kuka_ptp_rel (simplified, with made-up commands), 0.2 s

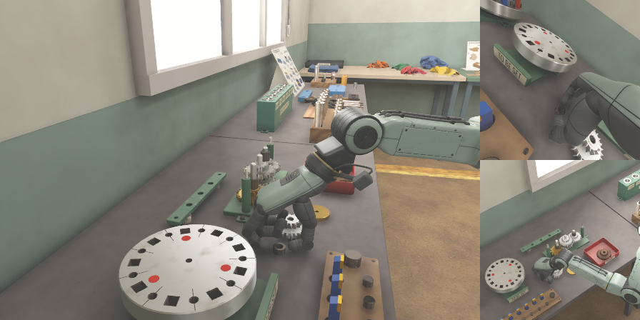R joints -26 0 99 -2 -60 10, 531 243 1, 0 9 -100, 95 31 3, 18, tips 22 31 129, 23 82 131, 8 53 89, -13 48 80. Torso joints 743. Base. Camera 417 767 395, 32 -87 -37, -94 -34 -1

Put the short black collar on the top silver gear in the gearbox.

PTP_REL {A1 -0.15, A2 0.01, A3 -0.20, A4 -0.11, A5 0.18, A6 0.17}
GRIP(14.5)
SET_thumb({thumb_x 0.1, thumb_y 3.6, thumb_z -0.2})
SET_index({index_x 0.6, index_y -4.1, index_z 0.0})
